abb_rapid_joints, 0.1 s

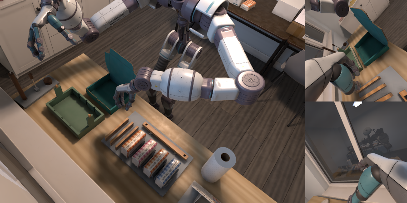R joints 81 18 -13 99 56 -82 55, 819 -56 589, 9 82 -56, 99 -2 13, 119, tips 21 -14 152, 30 130 154, 6 130 155. L joints 112 54 -100 118 82 -50 -29, 641 133 204, 30 19 -94, -6 98 18, 18, tips 21 -39 153, 33 -78 155, 9 -77 155. Torso joints 490. Camera 1156 614 1230, -51 -31 -81, -64 76 11
T_ROB_R: MoveAbsJ [80.6,18.1,-13.0,99.1,55.9,-82.4,55.5], vmax, fine, tool0;
T_ROB_R: g_MoveTo 119.0;
T_ROB_R: Set_thumb [21.3,-13.6,151.9];
T_ROB_R: Set_index [29.9,129.6,153.6];
T_ROB_R: Set_middle [5.8,130.3,154.5];
T_ROB_L: MoveAbsJ [111.7,54.1,-100.1,117.6,81.6,-50.4,-28.8], vmax, fine, tool0;
T_ROB_L: g_MoveTo 17.6;
T_ROB_L: Set_thumb [21.4,-39.2,153.4];
T_ROB_L: Set_index [33.2,-77.6,154.6];
T_ROB_L: Set_middle [8.8,-77.0,154.6];
Set_torso [490.2];

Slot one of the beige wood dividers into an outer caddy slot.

T_ROB_R: MoveAbsJ [80.7,18.1,-13.0,99.2,55.9,-82.4,55.5], vmax, fine, tool0;
T_ROB_R: Set_thumb [21.2,-13.5,151.9];
T_ROB_L: MoveAbsJ [113.5,54.0,-103.0,117.0,82.7,-49.3,-31.7], vmax, fine, tool0;
T_ROB_L: g_MoveTo 17.9;
T_ROB_L: Set_thumb [21.3,-38.7,153.6];
T_ROB_L: Set_middle [8.9,-76.6,154.6];
